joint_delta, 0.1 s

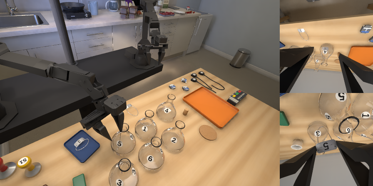R joints 43 31 67 -23 55 43, 544 -113 172, 56 8 -83, -15 99 -1, 44. L joints 36 -24 127 -6 51 14, 324 298 212, 41 -20 -89, 42 91 -1, 56. Camera 761 -245 591, -52 54 -67, 66 75 9

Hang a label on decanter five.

R506563392507547493497 L500500500500500500499
